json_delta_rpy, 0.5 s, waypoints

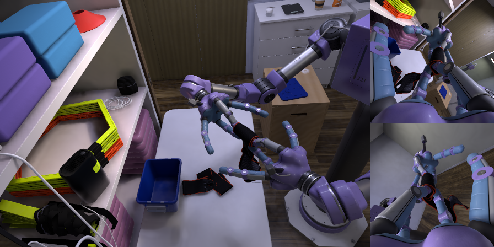R 700 -127 528, 0 99 -13, -7 -13 -99, 1, tips 0 -10 181, 115 0 177, 4 10 184, -115 0 177. L 700 -50 527, 0 -99 -15, 7 -14 99, 1, tips 0 10 181, 131 0 169, 4 -10 184, -130 0 169. Camera 1078 303 1140, -30 -66 -69, -83 54 -15

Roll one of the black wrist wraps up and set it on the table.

{"right": {"position": {"x": 0.0, "y": 0.0, "z": 0.3}, "thumb": {"thumb_x": 0.0, "thumb_y": 13.0, "thumb_z": -7.2}, "index": {"index_x": -0.3, "index_y": -0.1, "index_z": 0.2}, "middle": {"middle_x": -3.3, "middle_y": -19.5, "middle_z": -9.9}, "ring": {"ring_x": -0.3, "ring_y": 0.0, "ring_z": -0.8}}, "left": {"position": {"x": 0.0, "y": -0.3, "z": 0.2}, "thumb": {"thumb_x": 0.0, "thumb_y": -8.7, "thumb_z": -4.7}, "index": {"index_x": -0.1, "index_y": 0.0, "index_z": 0.1}, "middle": {"middle_x": -3.9, "middle_y": 12.7, "middle_z": -6.3}, "ring": {"ring_x": 0.6, "ring_y": 0.0, "ring_z": 0.7}}}
